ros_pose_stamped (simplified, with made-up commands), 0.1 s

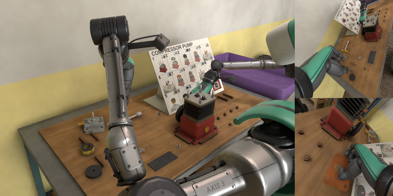R 532 -145 5, 0 2 -100, -4 100 2, 27, tips 16 18 106, 16 76 107, 6 44 74, -10 41 66, -22 39 60. L 414 346 286, 0 0 -100, -75 66 0, 11, tips 15 -28 124, 15 -65 125, 7 -43 74, -10 -40 66, -21 -39 59. Base. Camera -67 670 578, 69 -57 -46, -63 -77 1
right_pose: {position: {x: 0.5323, y: -0.1451, z: 0.0051}, orientation: {x: -0.022, y: 1.000, z: 0.008, w: 0.001}}
right_gripper: {position: 0.0273}
right_thumb: {thumb_x: 0.0160, thumb_y: 0.0175, thumb_z: 0.1064}
right_index: {index_x: 0.0164, index_y: 0.0761, index_z: 0.1073}
right_middle: {middle_x: 0.0060, middle_y: 0.0435, middle_z: 0.0745}
right_ring: {ring_x: -0.0098, ring_y: 0.0407, ring_z: 0.0661}
right_little: {little_x: -0.0216, little_y: 0.0390, little_z: 0.0598}
left_pose: {position: {x: 0.4137, y: 0.3459, z: 0.2864}, orientation: {x: -0.411, y: 0.912, z: 0.000, w: 0.003}}
left_gripper: {position: 0.0110}
left_thumb: {thumb_x: 0.0155, thumb_y: -0.0283, thumb_z: 0.1244}
left_index: {index_x: 0.0149, index_y: -0.0654, index_z: 0.1251}
left_middle: {middle_x: 0.0067, middle_y: -0.0433, middle_z: 0.0738}
left_ring: {ring_x: -0.0098, ring_y: -0.0404, ring_z: 0.0660}
left_little: {little_x: -0.0211, little_y: -0.0389, little_z: 0.0595}
base: {forward: 0.0000, left: 0.0000, turn_left: 0.000}

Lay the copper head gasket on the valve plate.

right_pose: {position: {x: 0.5312, y: -0.1451, z: 0.0028}, orientation: {x: -0.022, y: 1.000, z: 0.009, w: 0.000}}
right_gripper: {position: 0.0198}
right_thumb: {thumb_x: 0.0160, thumb_y: 0.0226, thumb_z: 0.1064}
right_index: {index_x: 0.0164, index_y: 0.0711, index_z: 0.1073}
right_middle: {middle_x: 0.0060, middle_y: 0.0435, middle_z: 0.0740}
right_ring: {ring_x: -0.0099, ring_y: 0.0409, ring_z: 0.0662}
right_little: {little_x: -0.0214, little_y: 0.0391, little_z: 0.0598}
left_pose: {position: {x: 0.4138, y: 0.3457, z: 0.2866}, orientation: {x: -0.411, y: 0.912, z: 0.001, w: 0.003}}
left_gripper: {position: 0.0111}
left_thumb: {thumb_x: 0.0155, thumb_y: -0.0277, thumb_z: 0.1244}
left_index: {index_x: 0.0147, index_y: -0.0651, index_z: 0.1250}
left_middle: {middle_x: 0.0066, middle_y: -0.0434, middle_z: 0.0740}
left_ring: {ring_x: -0.0099, ring_y: -0.0404, ring_z: 0.0651}
left_little: {little_x: -0.0209, little_y: -0.0388, little_z: 0.0595}
